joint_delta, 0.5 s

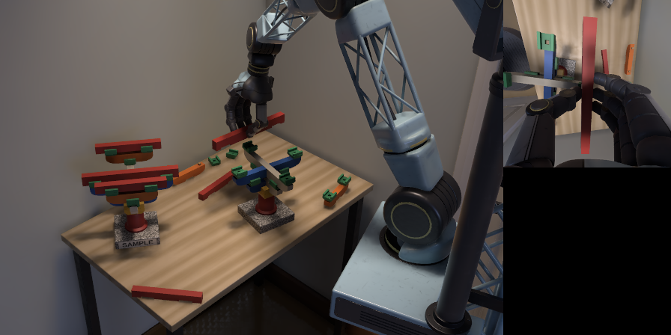R joints 7 24 -27 109 27 48 -26, 627 -267 270, 14 9 -99, 91 -40 9, 13, tips 0 -19 176, 30 17 178, 0 18 178, -30 18 178. Torso joints 469. Camera -102 1186 1226, 36 -74 -56, -89 -45 1

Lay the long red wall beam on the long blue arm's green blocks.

R460427486650498402564487t500521491i500488496m500488496r500487495
